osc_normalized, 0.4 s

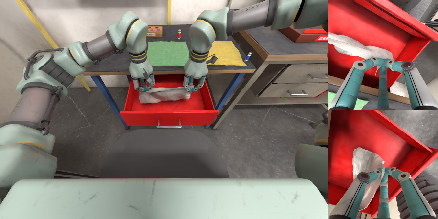R 485 -138 805, 0 0 -100, -100 0 0, 0, tips 0 -6 148, 8 6 149, -6 6 148. L 485 78 805, 0 0 -100, -83 56 0, 1, tips 0 8 144, 8 -2 143, -8 -6 145. Base. Head 0 55. Camera 98 -17 1189, 57 1 -82, 0 -100 -1

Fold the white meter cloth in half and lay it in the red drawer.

[-0.178, 0.001, -0.070, 0.000, 0.000, 0.000, 0.77, 0.000, 0.000, 0.000, 0.000, 0.000, 0.000, 0.000, 0.000, 0.000, -0.179, -0.001, -0.074, 0.000, 0.000, 0.000, 1.00, 0.000, 0.000, 0.000, 0.000, 0.000, 0.000, 0.000, 0.000, 0.000, 0.000, 0.000, 0.000, 0.000, 0.000]
